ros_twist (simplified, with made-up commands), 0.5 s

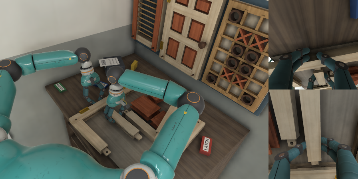R 453 -51 36, 0 -1 -100, -85 53 0, 32, tips 0 -24 145, 12 25 146, -12 25 146. L 530 77 33, -18 -29 -94, 69 -72 9, 18, tips 0 18 145, 12 -17 147, -12 -17 147. Base. Camera -155 -243 742, 75 14 -65, 24 -97 6

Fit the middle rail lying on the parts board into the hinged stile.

right_twist: {linear: {x: 0.007, y: 0.014, z: -0.002}, angular: {x: 0.00, y: 0.00, z: -0.02}}
right_gripper: {position: 0.018}
right_thumb: {thumb_x: 0.000, thumb_y: 0.000, thumb_z: 0.000}
right_index: {index_x: 0.000, index_y: 0.000, index_z: 0.000}
right_middle: {middle_x: 0.000, middle_y: 0.000, middle_z: 0.000}
left_twist: {linear: {x: 0.000, y: 0.000, z: 0.000}, angular: {x: 0.00, y: 0.00, z: 0.00}}
left_gripper: {position: 0.019}
left_thumb: {thumb_x: 0.000, thumb_y: 0.000, thumb_z: 0.000}
left_index: {index_x: 0.000, index_y: 0.000, index_z: 0.000}
left_middle: {middle_x: 0.000, middle_y: 0.000, middle_z: 0.000}
cmd_vel: {linear: {x: 0.000, y: 0.000}, angular: {z: 0.000}}
